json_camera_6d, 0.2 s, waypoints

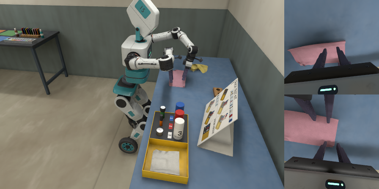R 249 -125 1642, 16 83 53, -21 55 -81, 42. L 358 -148 1664, -16 79 60, -22 56 -80, 42. Base. Camera 888, -1 -82 -57
{"right": {"position": [0.249, -0.125, 1.642], "rotation": [0.965, -0.017, -0.261, -0.208, 0.555, -0.806], "gripper": 0.042}, "left": {"position": [0.358, -0.148, 1.664], "rotation": [0.963, 0.257, -0.080, -0.217, 0.563, -0.797], "gripper": 0.042}, "base": [0.000, 0.000, 0.000]}

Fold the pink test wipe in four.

{"right": {"position": [0.251, -0.123, 1.645], "rotation": [0.964, -0.007, -0.266, -0.217, 0.559, -0.800], "gripper": 0.042}, "left": {"position": [0.350, -0.129, 1.646], "rotation": [0.966, 0.243, -0.092, -0.217, 0.558, -0.801], "gripper": 0.042}, "base": [0.000, 0.000, 0.000]}
